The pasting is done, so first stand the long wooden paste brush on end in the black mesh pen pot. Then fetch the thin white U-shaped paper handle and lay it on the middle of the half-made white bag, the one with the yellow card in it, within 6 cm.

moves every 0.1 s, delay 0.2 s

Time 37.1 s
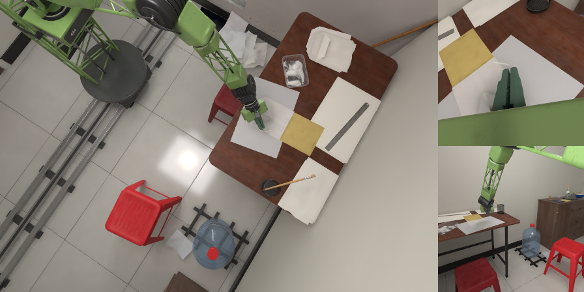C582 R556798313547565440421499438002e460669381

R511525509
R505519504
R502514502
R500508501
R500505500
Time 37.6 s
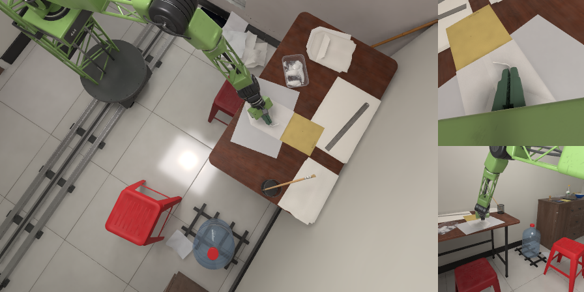C582 R564810319552564444427500432003e464679383

hold
hold
hold
hold
hold
R500500500500500500512
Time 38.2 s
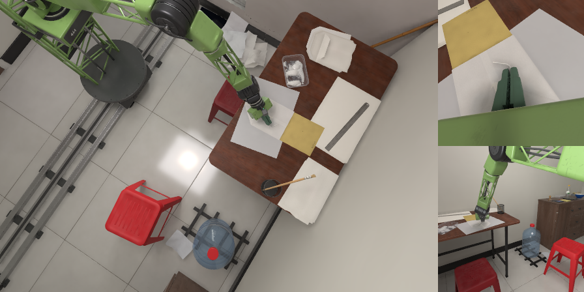C582 R564812319552564444427500432002e465681383

hold
hold
hold
R500498500
R499495501
R498489502
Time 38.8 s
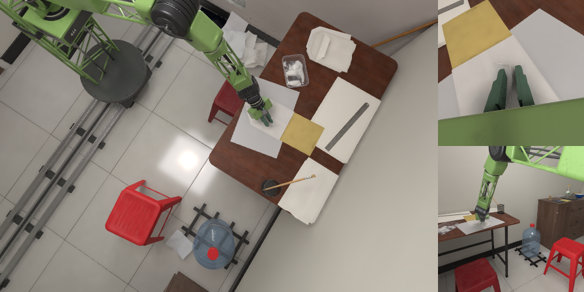C582 R564812319552564444427500432018e465680383

R497481504
R493471508500500500540
R487463514500500500540
R483458518500500500540
R480458521500500501540
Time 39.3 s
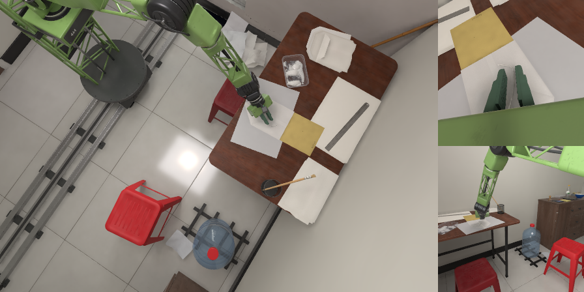C582 R561799323552564444427500432027e461668386

R480460521500500501540
R482463519500500500540
R486471515501500500536
R490482510
R495491506
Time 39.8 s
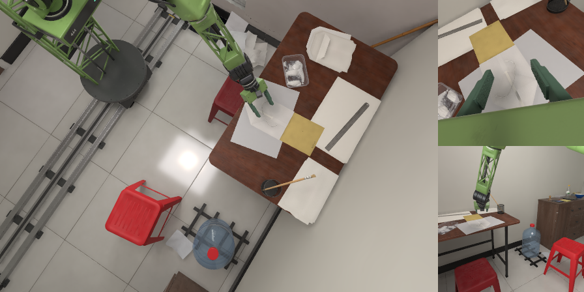C582 R551779333553564444427500432097e454645393

R498496502
hold
hold
hold
hold
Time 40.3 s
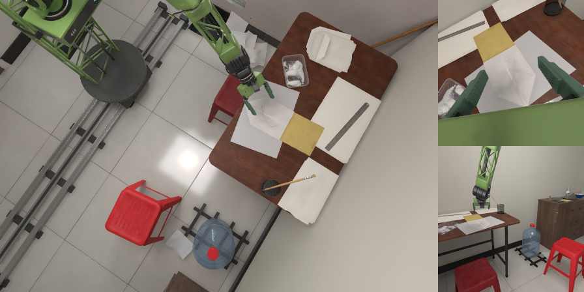C582 R549776334552565444427500432104e452642394

hold
hold
hold
hold
hold
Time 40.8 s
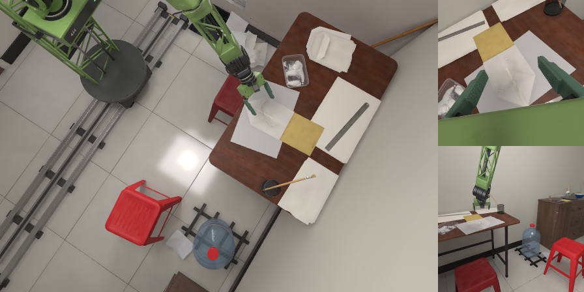C582 R549776334552565444427500432104e452642394

hold
hold
hold
hold
hold
